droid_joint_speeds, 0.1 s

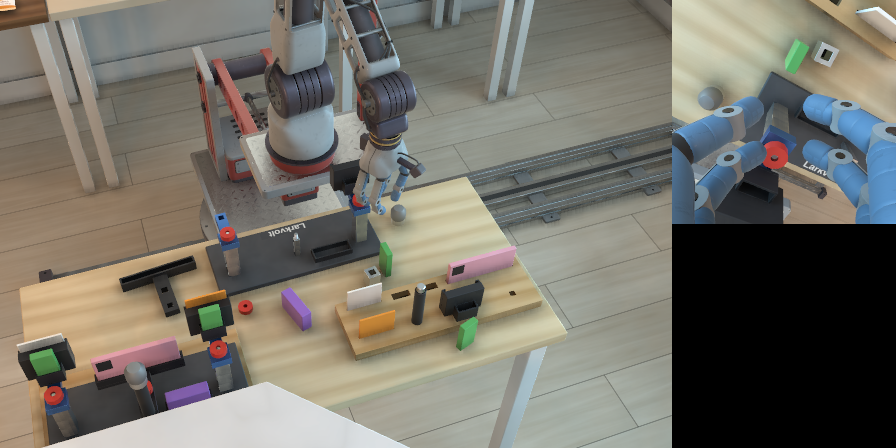R joints -7 1 125 -1 54 67, 689 44 187, 0 -1 -100, 50 -87 1, 26, tips 18 -21 146, 18 21 147, -18 22 146, -18 -21 146. Torso joints 272. Base. Camera 1684 -419 1311, -63 23 -74, 35 94 0

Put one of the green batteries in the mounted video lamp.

[0.01, 0.34, 0.11, 0.01, -0.46, 1.03, 0.79, 0.000, 0.000, 0.000, 0.000, 0.000, 0.000, 0.000, 0.000, 0.000, 0.000, 0.000, 0.000, 0.000, 0.000, 0.000, 0.00]
